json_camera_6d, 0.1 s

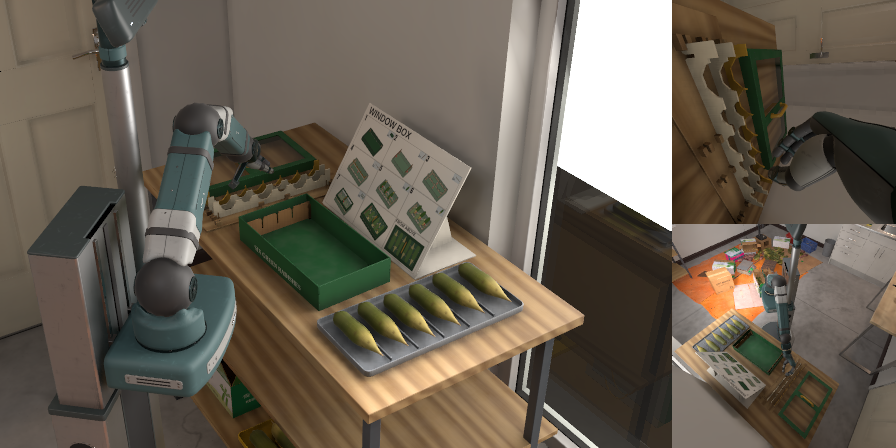R -184 -149 2504, 58 38 72, -54 -48 69, 13, tips 15 32 124, 23 61 126, 6 61 126. Base. Camera 2199, 0 -84 -54
{"arm": {"position": [-0.184, -0.149, 2.504], "rotation": [-0.608, 0.790, 0.074, -0.545, -0.484, 0.685], "gripper": 0.013, "thumb": [0.015, 0.032, 0.124], "index": [0.023, 0.061, 0.126], "middle": [0.006, 0.061, 0.126]}, "base": [0.000, 0.000, 0.000]}

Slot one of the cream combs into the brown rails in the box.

{"arm": {"position": [-0.185, -0.141, 2.530], "rotation": [-0.599, 0.797, 0.079, -0.552, -0.482, 0.680], "gripper": 0.013, "thumb": [0.015, 0.032, 0.124], "index": [0.023, 0.060, 0.125], "middle": [0.006, 0.060, 0.126]}, "base": [0.000, 0.000, 0.000]}
